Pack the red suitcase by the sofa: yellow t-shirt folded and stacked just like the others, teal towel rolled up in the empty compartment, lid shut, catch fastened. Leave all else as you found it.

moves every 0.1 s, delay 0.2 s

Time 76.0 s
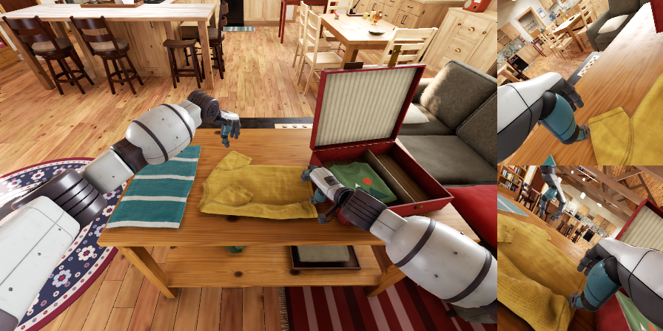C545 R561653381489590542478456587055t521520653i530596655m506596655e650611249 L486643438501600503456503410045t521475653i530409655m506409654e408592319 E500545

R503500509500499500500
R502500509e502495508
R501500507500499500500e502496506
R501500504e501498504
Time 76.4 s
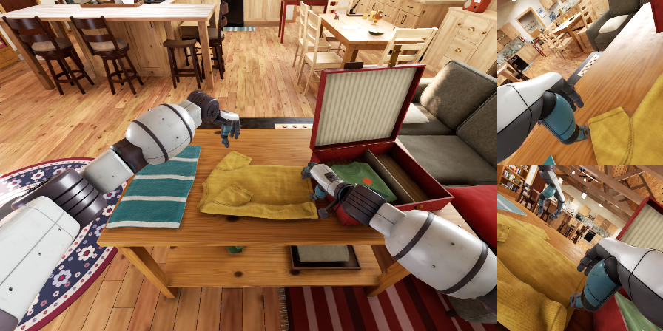C545 R563653385489590542477456587055t521520653i530596655m506596655e651610252 L486643438501600503456503410045t521475653i530409655m506409654e408592319 E500545

Re500500501
hold
hold
hold
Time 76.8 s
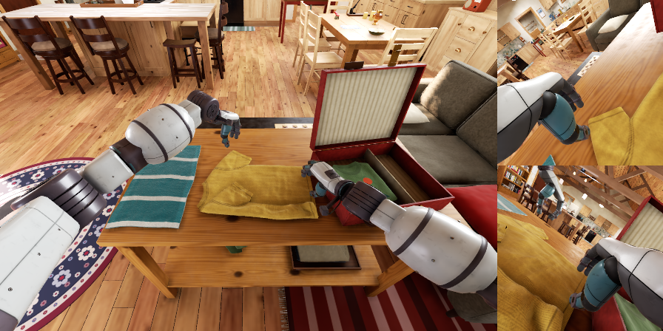C545 R563653386489590542476456587055t521520653i530596655m506596655e651609253 L486643438501600503456503410045t521475653i530409655m506409654e408592319 E500545

hold
R499499504499500500500t500504500i500496500m500496500 L500501499t500497500i500503500m500503500
R497497508497501499500t500506500i500495500m500495500 L500503498t500494500m500502500
R496495513495501499500i500495500m500495500 L501505498t500499500i500501500m500501500
R495495516493501498500t500504500i500495500m500495500 L501507498t500498500i500502500m500501500
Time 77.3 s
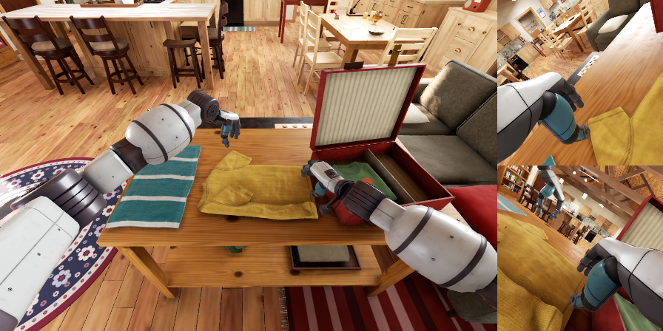C545 R563652387489590541476457587052t522522653i530594655m506594655e651609253 L486643438501600503456503410043t522473653i530411655m506411654e408592319 E500545

R495496520491502498500t500503500i500495500m500496500 L502508497499500500500t500491498i500507499m500504499
R494496523490502498500t500503500 L502509495t500499500i500501500m500501500
R495496524489502498500t500501500 L502511495t500502500
R496497524489502497500t500507499i500495499m500497499 L501512496t500505501
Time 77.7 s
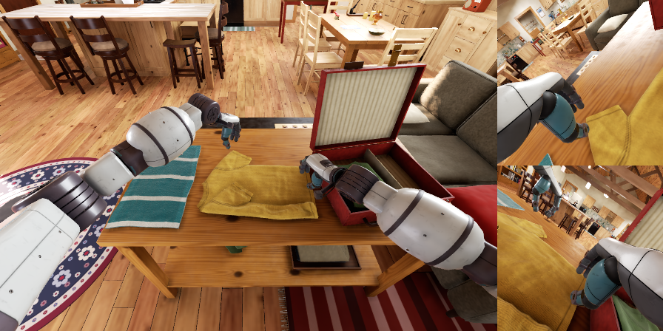C545 R561651393492594532477467592040t522527653i530588655m506588655e648607262 L487645437501600502456503410033t522467652i530416654m506413654e408593318 E500545

R497499524489502497500t500501500i499500500m500499500 L501513496
R498502524489502497500t500503500i500498500m500498500e483492534 L501513496499500501500
R499505523490502498500t499498501i500502501m500501501 L501514496
R499509520491501498500m500501500 L502513497
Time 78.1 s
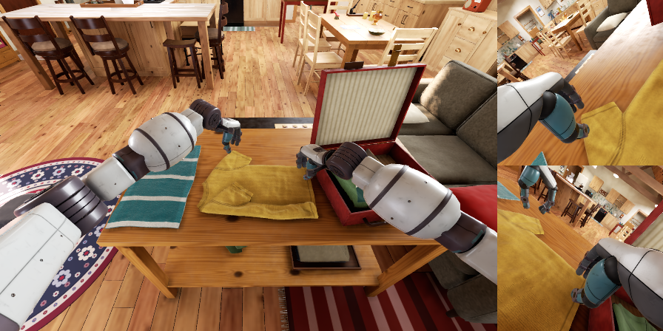C545 R559651403496599515479484596035t522530653i529585654m506586654e640605280 L487651434501600502456502410038t521471653i530413654m506412654e409596317 E500545

R501513516492501498500i500502500 L500513497
R501511513494501498500 L500510498
R501508509496501499500 L500507499
R500506505 L501505499
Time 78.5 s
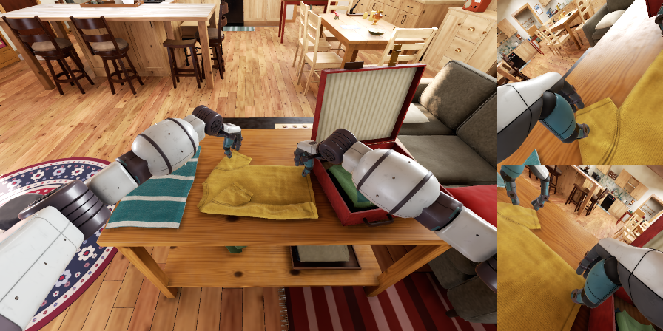C545 R559655410499600504480496598037t521529654i530587655m506587654e634604289 L488656433500600501456501410038t521471653i530413654m506412654e409598316 E500545

R501503503499500500500
L500500500
L500500500
hold
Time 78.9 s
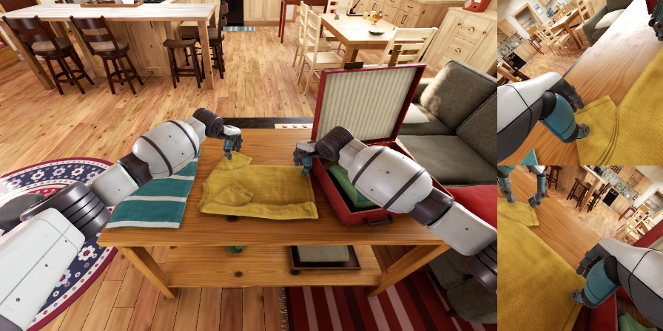C545 R559657411499600501480498598037t521529654i530587655m506587654e632604290 L488657433500600501456501410038t521471653i530413654m506412654e410598315 E500545

hold
R500501500 L500501500
R500502500 L500502500
R500504500 L500504500
R500505500 L500505500
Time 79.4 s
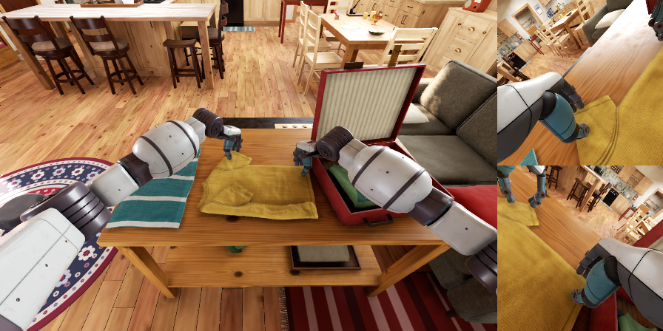C545 R559657411499600502480498598037t521529654i530587655m506587654e632604290 L488658433500600501456501410038t521471653i530413654m506412654e410598316 E500545

R500506500 L500506499
R500506500 L501506499
R500506500 L501506499
R500505500 L501505500
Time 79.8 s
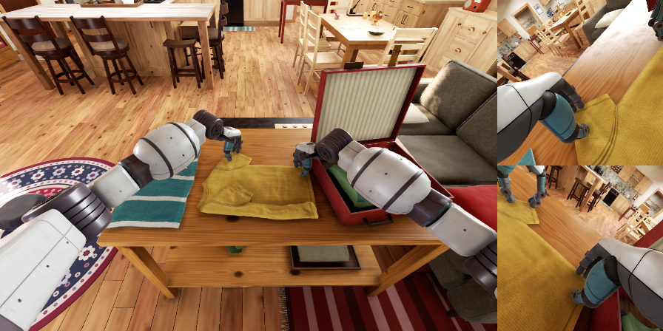C545 R559659411499600502480498598037t521529654i530587655m506587654e632605290 L488660433500600501456501410038t521471653i530413654m506412654e410599315 E500545

R500504500 L500504500
hold
R500503500 L500502500
hold
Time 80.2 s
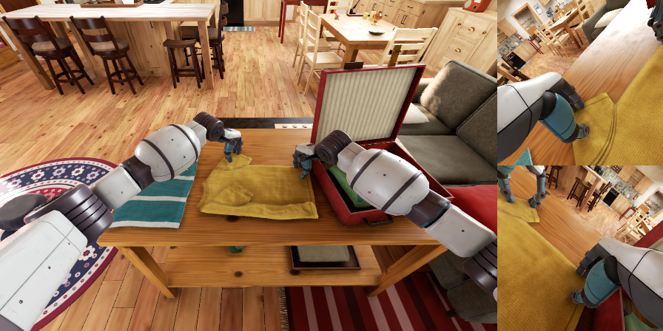C545 R559660411499600502480498598037t521529654i530587655m506587654e631605290 L488661433500600501456501410038t521471653i530413654m506412654e411600315 E500545

Rt501500499
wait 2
R500502499t500504500i500496500m500497500 L499501500t500497500i500503500m500503500
R500501498i500495500m500495500 L499501499t500495500i500505500m500505500e496498500
R500501498i500495500 L499501498
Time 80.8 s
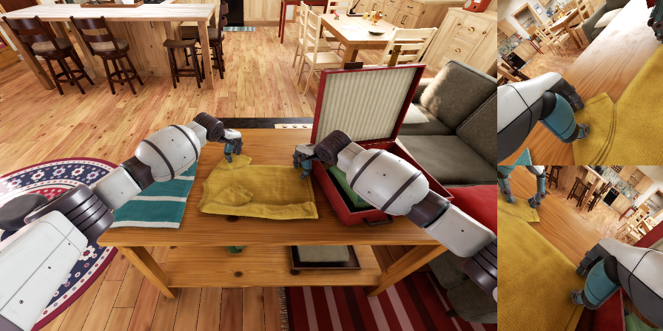C545 R560661411499600501480499598037t521529653i530586655m506587654e631605290 L488662433500600501456501410038t521471653i530413655m506413654e411600315 E500545

R501502498t500503500i500494500m500495500 L499501498t500496500i500505500m500505500
R501501498t500503500i500494500m500495500 L499501498t500496500i500505500m500505500
R501501497t500503500i500494500m500495500 L499501498i500505500m500505500
Rt500503501i500494500m500495500 L499501498t500497500i500505500m500505500
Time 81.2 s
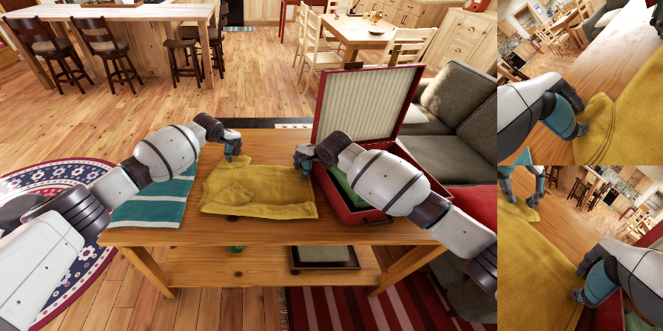C545 R560660410499600502480498598026t521533653i530579655m506580654e632605289 L488661432500600501456501410026t522466653i530420655m506419654e409600315 E500545

R501502498t500503501i500494500m500495500 L499501498t500496500i500505500m500505500
R501502498t500504500i500494500m500495500 L499501498t500496500i500505500m500505500
R501502497t500506500i500493500m500495500 L498501498t500496500i500505500m500505500
R501502497t500506500i500493500m500495500 L499501498t500496500i500506500m500505500
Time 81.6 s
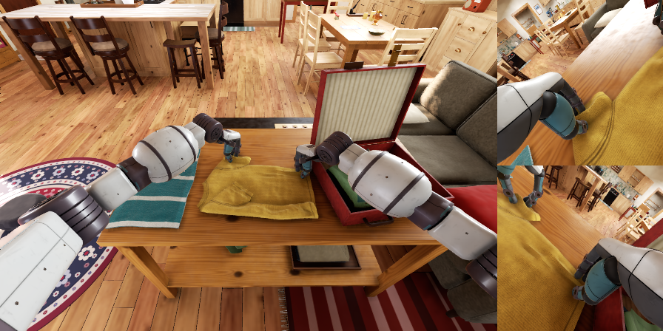C545 R560660409499600502480498598015t521537653i530572655m506574654e633605289 L487661431500600501456501410016t521462653i530425655m506425654e408600314 E500545

R501502498i500493499m500495500 L499501498t500496500i500506500m500505500
R501502498t500506500i500492499m500495500 Lt500496500i500506500m500505500
R501502498t500506500m500495500 L499501499t500496500i500507500m500505500
R501502498t500506500m500495500 L499501498t499496500i500507499m500505500
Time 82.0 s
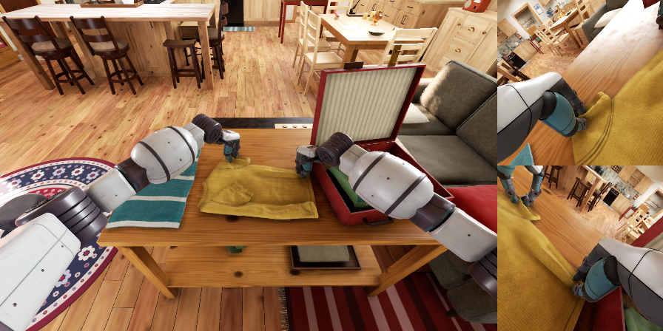C545 R560660408499600502480498598004t521542654i530565655m506568655e633606288 L487661430500600501456502410006t522457653i530431655m506431655e408600314 E500545

R501502498t500507500m500495500 Lt499495500i500507499m500505500
Rt500504499i500496499m500499500 L499501499t499495500m500506500
Rt502517494i499488495m500494497 Lt500494500
Rt503530488i498479491m500489494 Lt500493498i499507498m500503499
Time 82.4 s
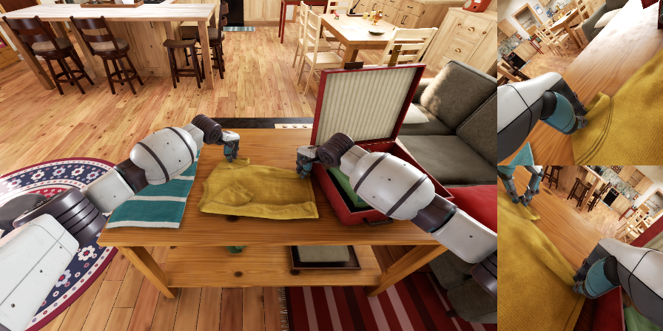C545 R560660407499600502480498598000t521545655i530564655m506565656e634606287 L487661430501600501456502410000t522455654i530436655m506436655e407600313 E500545

Rt505539483i498473488m501486493 L499502501t502479493i499517494m500507496
Lt504467485i498525489m501512493
Lt504462483i497527487m501512493
hold
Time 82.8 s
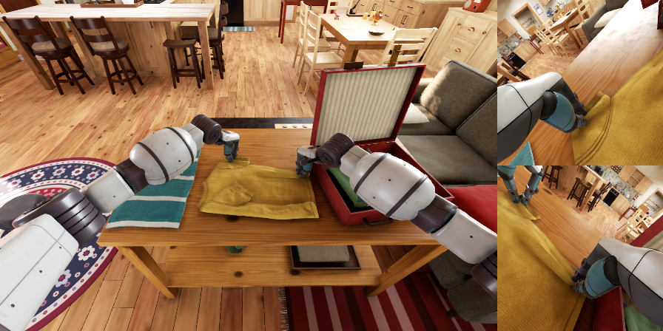C545 R560660407499600502480498598000t520547654i531561654m507563655e634606287 L486661429501600501456501410000t522453654i532436655m506440654e407600313 E500545

hold
hold
R501501500 L500498500
R501499500 L500493499501498499500
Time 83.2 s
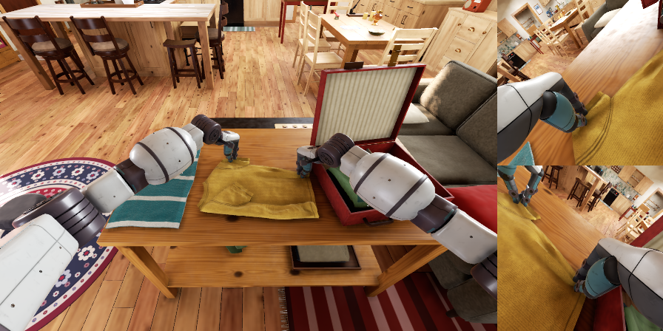C545 R560660407499600502480498598000t520547654i530561655m507563655e634606287 L486661429501600501456501410000t522453654i532436655m505442653e407600313 E500545

R501497499501501500500 L500487498502496499500
R501494498502501500500 L500483496502495499500
R500493497502501500500 L500479493502495500500
R500492497503501500500 L500478491502494499500
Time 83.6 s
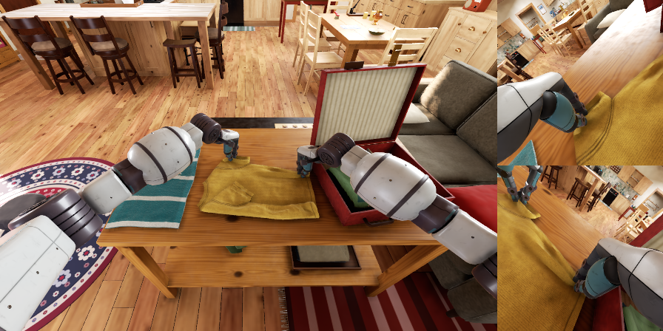C545 R560659406499600503481497598000t520547654i530562655m507563655e635605286 L486657428501600503460504409000t522453654i532436655m505442653e405600311 E500545

R499494497503501500500 L500478489502492499500
R499494496503502501500 L500480488503491499500e489500493
R500493496503502501500 L500481486503491499500
R501493496503502500500 L499482484503491499500
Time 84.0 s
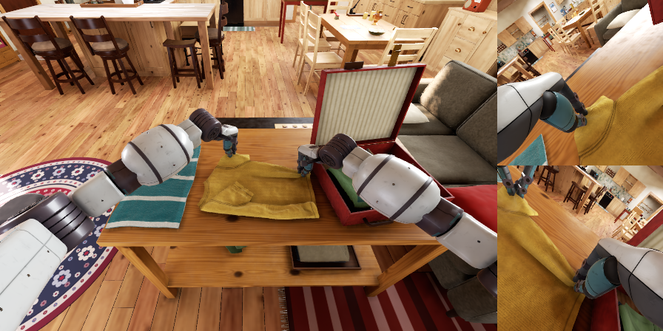C545 R560656406499600507483493598000t520547654i530562655m507563655e636606284 L486648425502600507469507405000t522453654i532436655m505442653e400601309 E500545

R500495495504502500500 L499484482503491499500
R499496494504502500500e506500493 L500485481504491500500
R499497494504502501500 L500488479504490500500
R499496494504502501500 L500490477503490500500
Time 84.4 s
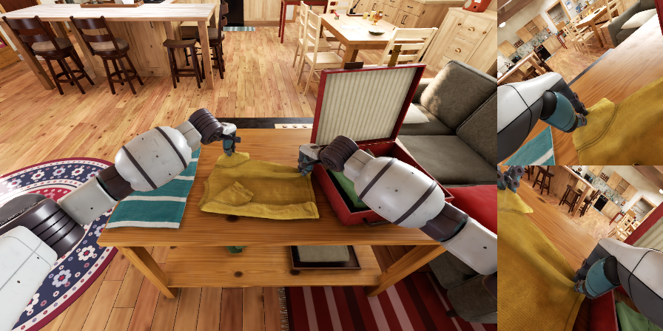C545 R560654404498599512486488598000t520547654i530561655m507563655e638606281 L486642418503599512482513403000t522452654i532436655m505442653e396603305 E500545

R499497494503502501500 L499491477503490500500
R500497493503502500500 L500493477503490500500e495506491
R500499493503502500500 L500494476503490500500
R499499493504502500500 L500496476503491500500
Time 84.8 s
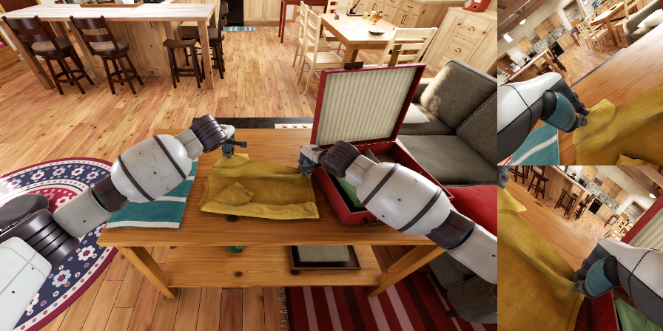C545 R560652402498599517489483598000t520547654i530561655m507563655e639607278 L486638409501598518496518402000t522452654i532436655m504442653e394606301 E500545

R499500493503502500500t506538483 L501500475503491501500
R499500493503502500500 L501502476503491501500
R500500494503501500500 L501505476503492501500
R500502493503501500500 L500507477503492501500e500510491
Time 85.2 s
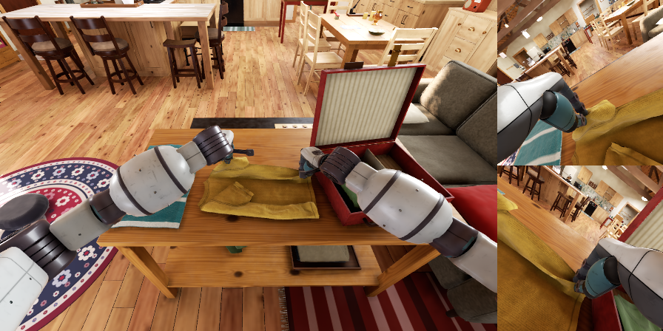C545 R559652399498598521491479597000t520547654i530561655m507563655e640609275 L486637399498597522508522403000t522452654i532436655m504442653e394610297 E500545

R499502493503501500500 L501509477502492501500
R499502494504501500500 L501510477502492501500
R499503494503501500500 L501512477503493501500
R499503494503502500500 L501512478503493501500
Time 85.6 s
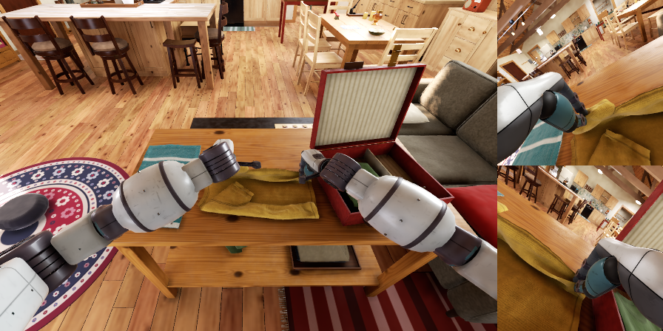C545 R559652397498597525493475596000t520547654i530561655m507563655e641610273 L486639392496597525517526405000t522452654i532436655m504442653e394613294 E500545

R499502494503502501500 L501513479503493501500
R500503493503502500500 L501514480503493501500e504511491
R500503494503502500500 L500516480502494501500
R499504494503502500500 L500515482502495501500
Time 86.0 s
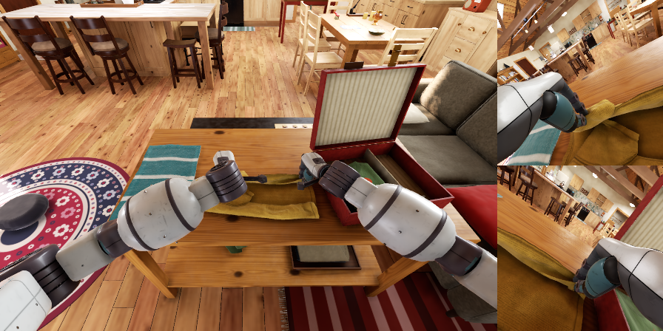C545 R559653395498596529495471595000t520547654i530561655m507563655e641612269 L486644383492595529526530408000t522452654i532436655m504442653e395619289 E500545

R499504495 L500516484502495501500
R500503496502501500500 L501514487502496501500
R500503497 L500510491501497501500
R500503497501501500500 L500507494500498501500
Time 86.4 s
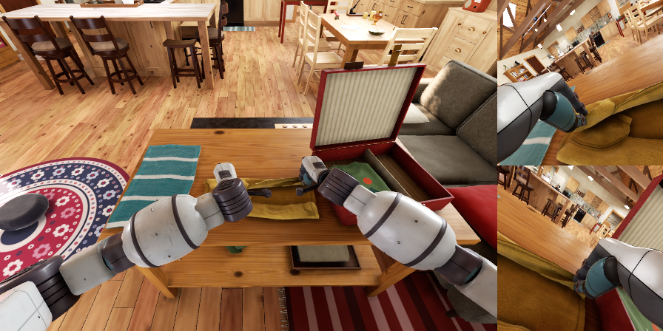C545 R559654393499594533497467594000t520547654i530561654m507563655e641615265 L486650375489594532533533412000t522452654i532436655m504442653e397625284 E500545

hold
hold
hold
hold
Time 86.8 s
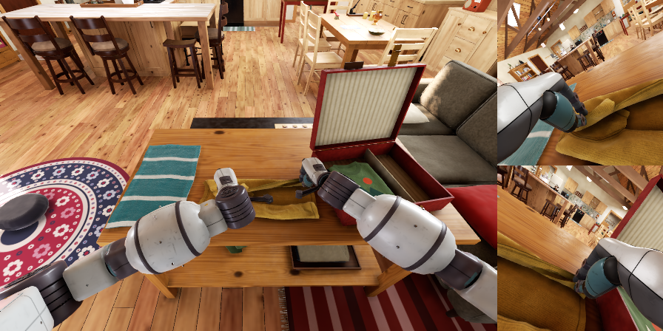C545 R559655392499594534498466594000t520547654i530561654m507563655e641615264 L486652374488594532534534412000t522452654i532436655m504442653e398626283 E500545

hold
L500500501
R499500500 L499500503500501500500
L498500505500503500500
R499500499499500500500 L497500506499504500500
R499500499498500500500 L496500507499504499500
R499500499 L496500508499504499500e491492502
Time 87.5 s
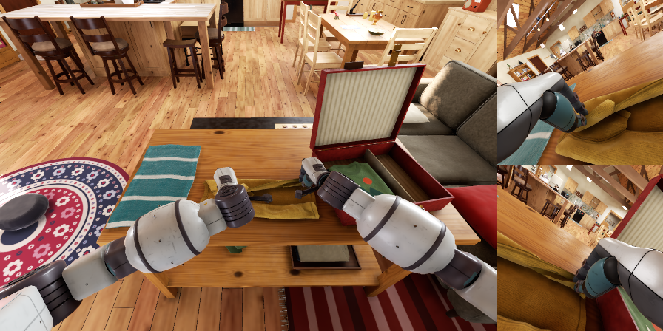C545 R559655392499594534498466594000t520547654i530561654m507563655e640615264 L486652375488594532532534411000t522452654i532436655m504442653e396625283 E500545

R499500499499500500500 L496500508499504499500
R499500499499500500500 L497499507499504499500
L498500505499503500500
R500500500499500500500 L499500503499502500500
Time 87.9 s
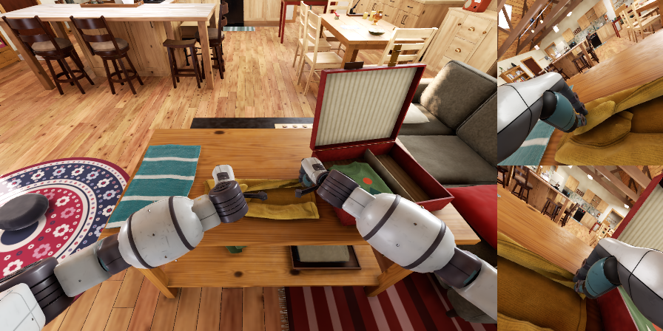C545 R558655391499595532498468595000t520547654i530561655m507563655e640615265 L484652378491595531527532409000t522452654i532436655m504442653e393622284 E500545

L499500502
R500500500
hold
hold
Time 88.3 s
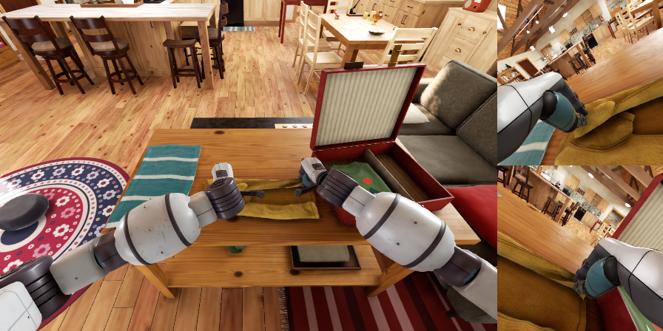C545 R558655391499595531498469595000t520547654i530561655m507563655e640615266 L484652379492595530525531408000t522452654i532436655m504442653e392621284 E500545

R500500500499500500500
R500499500t505529487i499484492m499494495 L500499500499500500500t503472488i497519492m502502498
R500498501498500500500t503504497i500507500m499513500 L500498500497500499500t501497496i498496499m501484501
R500497501496500500500t501478500i500529501m499525501 L500497501496500499500t500522500i499477501m499472502
R500496502494500500500t501470501i497532502m500529501 L500496501495500499500t500529500i499471500m500467502
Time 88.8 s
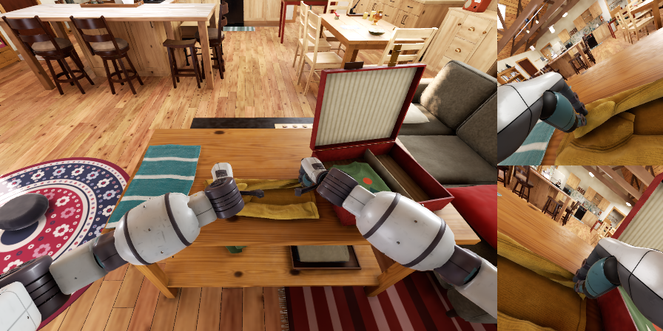C545 R558655391499595530498470595000t521547653i534561654m506564654e640615266 L484652379492595529525530408000t522452654i532436656m505441653e393621284 E500545

R500496502494500500500t500470501i497528500m500520500 L500496502494500498500t500530501i499475499m501477500
R500496502494500500500t500487499m500511499 L500496502494500498500t500514500i499485499m501487500
R500497502493500500500t500497499i498505498e500492513 L500497503494500498500t500504500i499494499
R500496503493500500500t500501500i500501499 L501497502494500498500m500498500
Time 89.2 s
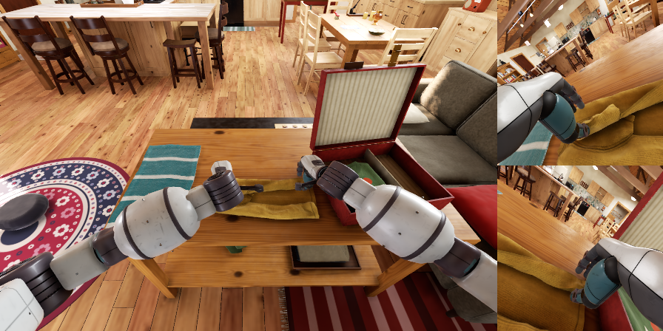C545 R558654391499597523498477597053t521520654i531594656m506593655e640613270 L484651380494597522526523406052t521480653i530408655m506407654e393620286 E500545

R500496503494500499500 L500497503494500498500t500499500
R500496503494500500500 L500496503494500498500
R500496503493500500500 L500496503493500499500e503494508
R501497504493500500500 L501497503493500498500e503494509
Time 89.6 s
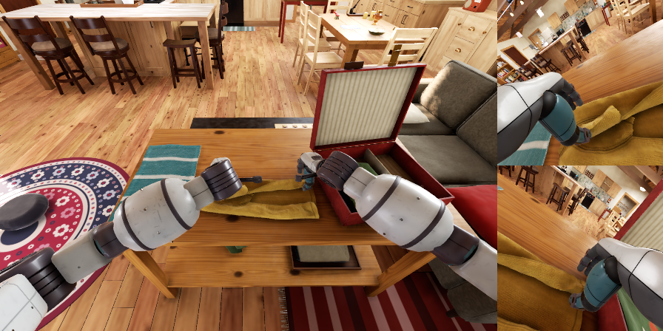C545 R558652392500599514498486599056t521520653i530596654m506596654e639610275 L484650380497599514526514405057t522481653i529404655m506404654e394619288 E500545

R500497504493500500500 L501497504493500498500
R500498503492500500500 L500499503493500498500
R499496504492499500500 L500496504493500498500
R499496504493499499500 L500497504493500498500
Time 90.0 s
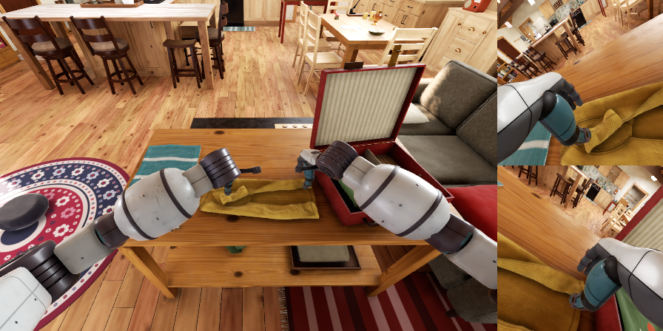C545 R558651393500600504498496600056t521520653i530596654m506596654e638608280 L484649381499600504526504404056t522480653i529404655m506404654e396617291 E500545

R500498504493499499500 L500498504493500498500
R500497504493499500500 L500498504493500498500
R501497504492499500500 L500498504493500498500
R500497504492499500500 L501498504493500498500
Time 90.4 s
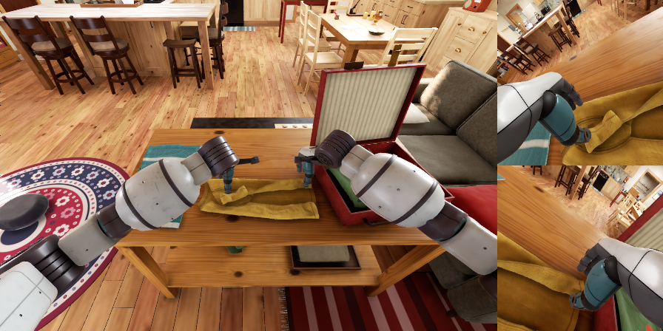C545 R558650394501600494496506600056t521520653i530596654m506596654e635606285 L484648382502600494526494404056t522480653i529404655m506404654e398616294 E500545

R500497504493500499500 L500498504493500498500
R500498504493500499500 L500499504493500498500
R500498505493499500500 L500498504493500498500
R499498504494499500500 L501499503494500499500
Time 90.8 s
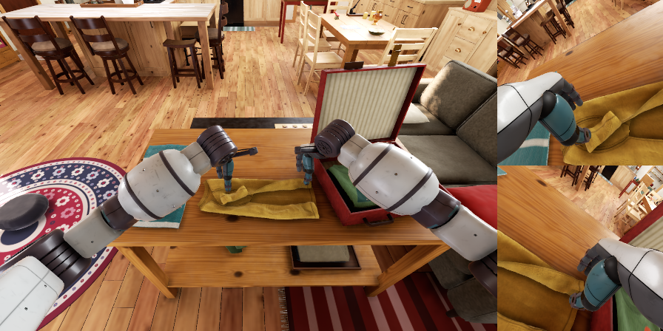C545 R558649395501599485495515599056t521520653i530596654m506596654e633605289 L485647383504599486526485405056t522480653i529404655m506404654e399615296 E500545

R500498503495499500500 L501499503495500499500
R500499502496500500500 L500499502496500499500
R500500501497500500500 L500499502
hold
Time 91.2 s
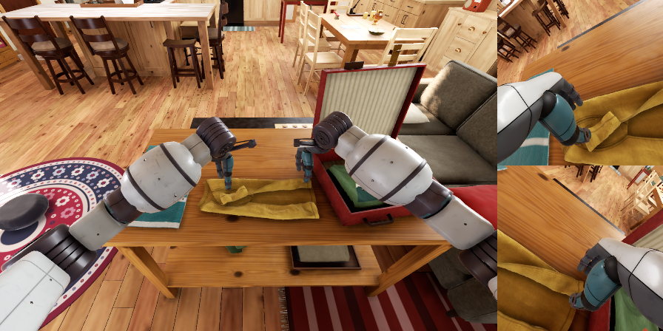C545 R558648396501597476494524597056t521520653i530596654m506596654e630603293 L485646384506597477526476406056t522480653i529404655m506404654e402614299 E500545

R500499501
hold
hold
hold
R499501501499500500500 L501500500498499500500
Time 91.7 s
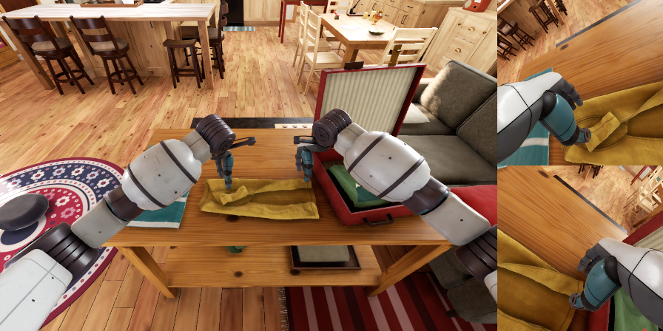C545 R558648396502597474494526596056t521520653i530596654m506596654e629603294 L485646384507597475526475407056t522480653i529404655m506404654e402614299 E500545

R497502503497501500500 L502500500497498499500
R496504506495501500500 L504501501495496498500
R495506507494502500500 L504502501494495498500
R495508506492502499500 L506503501493494498500
R494509505492502499500 L506503500492494497500
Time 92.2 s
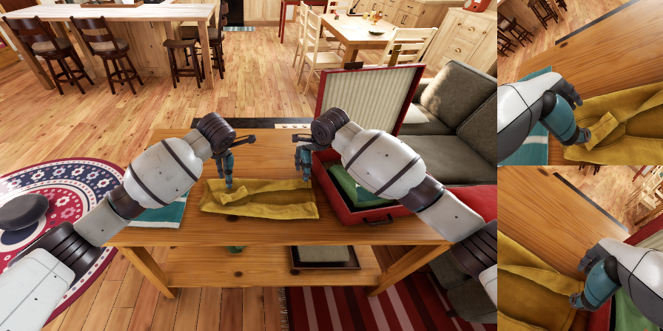C545 R557649398501595469495531595056t521520653i530596654m506596654e625603298 L486646384509595471529469409056t522480653i529404655m506404654e405615301 E500545

R496510502494501499500 L507504498493495498500
R497512498496501500500e495500504 L506505497496496499500e506500502
R499511495497500500500 L507506494498497499500
R499508494498500500500 L506505492498498499500
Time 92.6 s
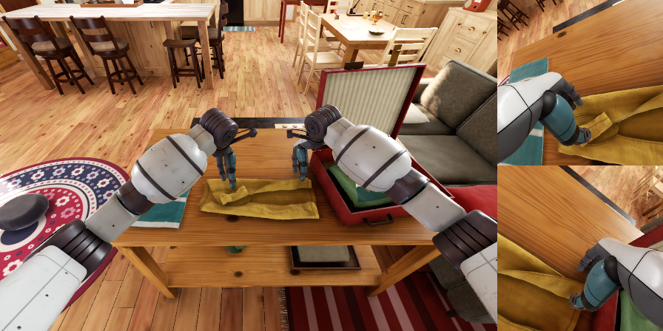C545 R555652399501592461498539592056t521520653i530596654m506596654e621603301 L489647384515592463533461414056t522480653i529404655m506404654e409615302 E500545

R499505492 L506504489
R499500491499500500500 L506503489
R500496490 L506501489
R499494489 L505501489
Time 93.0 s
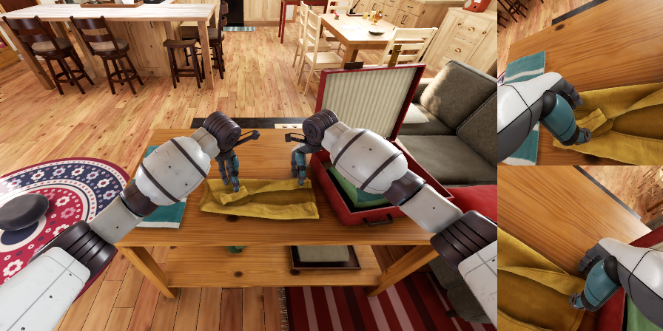C545 R554656396501591458498542591056t521520653i530596654m506596654e621604301 L491650381517591461536458417056t522480653i529404655m506404654e410617302 E500545

R499495488 L505501488
R499494489 L505501488
R500495489 L505500488
R500495489 L505499489
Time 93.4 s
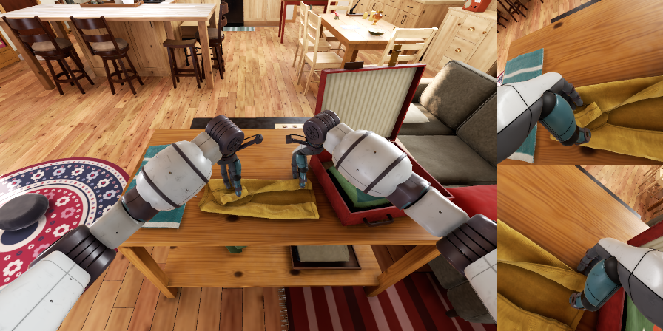C545 R554654392501591458498542591056t521520653i530596654m506596654e623604299 L493650376517591461536458417056t522480653i529404655m506404654e410619300 E500545

R500498489 L506500489
R499499489 L506500488
R499500489 L506501488
R499500489 L505501488
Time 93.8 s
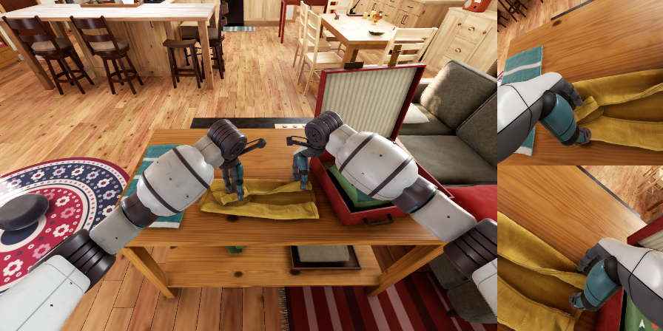C545 R554652388501591458498542591056t521520653i530596654m506596654e625604297 L495650372517591461536458417056t522480653i529404655m506404654e410620298 E500545

R500500490 L506500489
R500500490 L505500489e499501498
R500500490 L505500490e496498500
R500500492 L504500491e494495502
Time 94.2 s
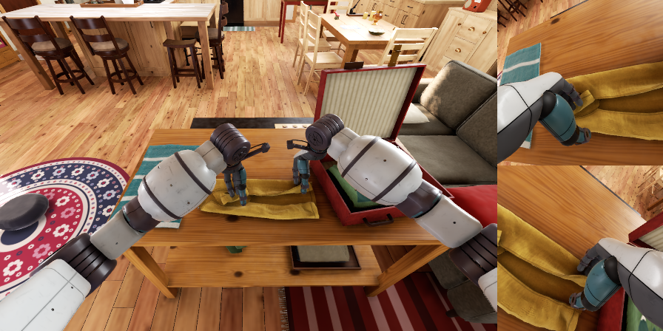C545 R554652383501591458498542591056t521520653i530596654m506596654e628605294 L498650367517591461536458417056t522480653i529404655m506404654e411622296 E500545

R499500494 L503500494e493493504
R499500496 L501500496e493493504
L500500498e495495502
hold
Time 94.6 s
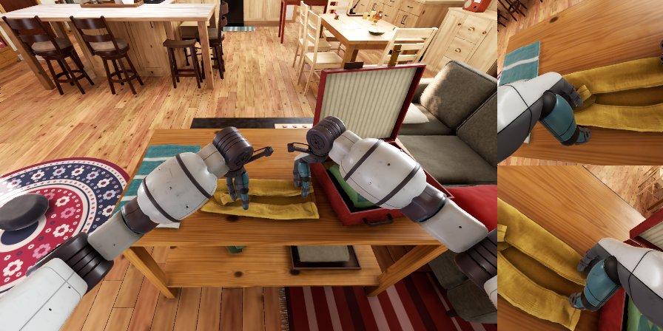C545 R554652380501591458498542591056t521520653i530596654m506596654e629605292 L499650363516591461536458417056t522480653i529404655m506404654e408620298 E500545

hold
hold
R500498500501498500500t500502500i500499500m500498500 L500498501e497496503
R500495501503495501500t500506500i500496500m500495500 L499495502e494491506
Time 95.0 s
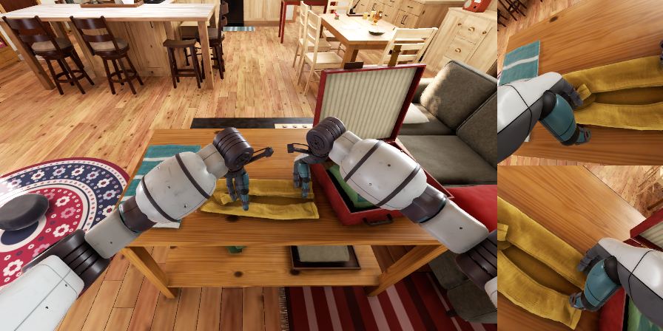C545 R554652379501591457498543590056t521520653i530596654m506596654e629605292 L499650363517591461536458417056t522480653i529404655m506404654e408619298 E500545

R500492501505491501500 L498492503e492487508
R500491501506488501500t500505500i500496500m500495500 L498490503501500500500e492487508
R501490501507485501500t500503500i500496500 L497490504e494489507
R501491501508484502500t500499500i500501500m501500500 L495490506501501500500
